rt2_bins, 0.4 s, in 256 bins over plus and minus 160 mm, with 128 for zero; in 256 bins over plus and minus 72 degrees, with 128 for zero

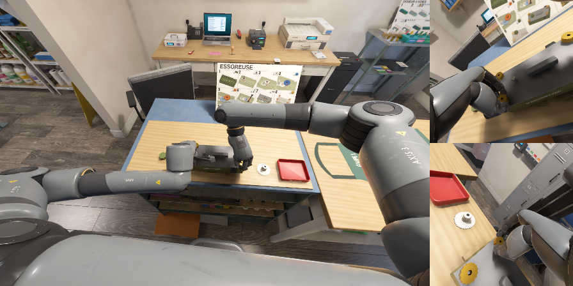R 454 -68 86, -1 1 -100, -91 -42 1, 17, tips 17 30 124, 25 64 125, 6 63 125, -14 43 57. L 445 133 85, 0 -1 -100, -97 -22 0, 17, tips 17 -29 123, 25 -63 125, 6 -63 125, -14 -43 56. Base. Head 6 53. Camera 125 9 643, 60 6 -80, 10 -99 0

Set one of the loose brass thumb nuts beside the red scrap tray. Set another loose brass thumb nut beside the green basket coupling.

0 128 128 131 128 128 146 249 128 128 128 128 128 128 128 128 128 128 128 128 128 128 131 128 128 146 249 128 128 128 128 128 128 128 128 128 128 128 128 128 128 128 128 128
